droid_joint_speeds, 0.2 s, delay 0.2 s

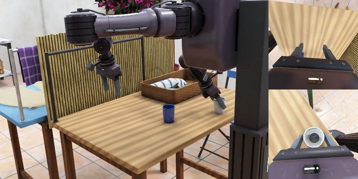R joints 91 18 -143 123 -69 -5 130, 199 -256 48, -27 -47 -84, -87 50 0, 74. L joints 93 72 -96 123 -76 1 51, 402 246 203, 8 -18 -98, 100 0 8, 70. Torso joints 796. Camera -588 998 583, 72 -63 -29, -67 -74 -5

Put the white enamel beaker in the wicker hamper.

[-0.01, -0.01, 0.01, -0.02, 0.00, 0.01, -0.01, 0.43, 0.00, 0.00, 0.00, 0.00, 0.00, 0.00, 0.00, 0.36, 0.000]
